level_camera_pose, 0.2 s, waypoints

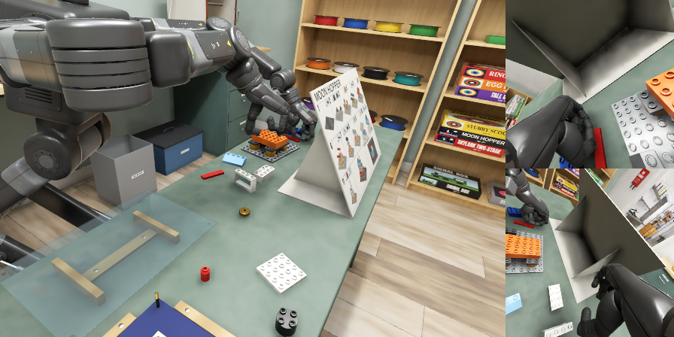R 59 276 658, 1 100 -1, 99 0 17, 24, tips 17 19 106, 16 74 108, 6 43 74, -10 40 66, -22 39 59. L 207 412 967, 0 100 -1, -89 1 47, 0, tips 17 -39 106, 19 -50 107, 7 -44 65, -10 -42 58, -22 -41 52. Base. Camera 1173, 4 49 87, 100 -8 0
R515569414501600499599500517024t500500500i500500500m500500500r500500500l500500500 L552603492500600499411501547000t500500500i500500500m500500500r500500500l500500500 B500500500

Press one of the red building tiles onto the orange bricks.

Rm500500499l501500499 L552601492500600500412500547000t501495499i501503498m500499499
